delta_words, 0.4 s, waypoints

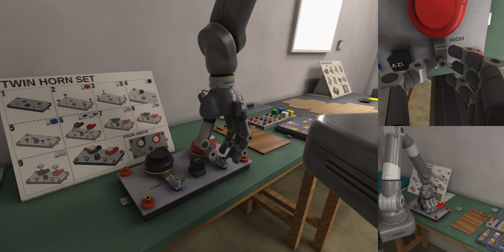R 91 252 461, 7 100 0, 90 -6 43, 33, tips 0 -26 175, 30 20 177, 0 30 179, -30 21 177. Camera 327, 0 36 93, 100 0 0

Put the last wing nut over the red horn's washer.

R down 1 away 2 cw 31 close 15t500506498i500500500m500488497r500500500
